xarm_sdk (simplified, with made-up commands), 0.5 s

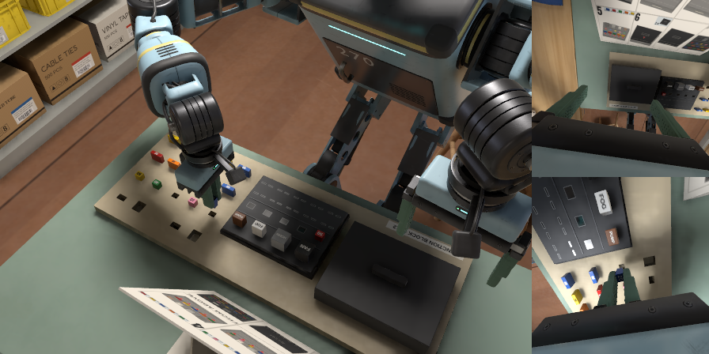R 561 -90 73, -1 0 -100, 99 12 -1, 12. L 555 332 285, 0 0 -100, 0 -100 0, 110. Camera 941 368 819, -49 -42 -76, -61 79 -3
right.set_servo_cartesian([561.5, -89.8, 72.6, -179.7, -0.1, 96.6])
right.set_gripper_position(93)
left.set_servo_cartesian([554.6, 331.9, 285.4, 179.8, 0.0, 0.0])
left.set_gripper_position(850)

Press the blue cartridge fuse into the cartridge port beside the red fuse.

right.set_servo_cartesian([526.7, 1.5, 95.6, -179.7, -0.1, 96.6])
right.set_gripper_position(0)
left.set_servo_cartesian([554.6, 332.1, 285.4, 179.8, 0.0, 0.0])
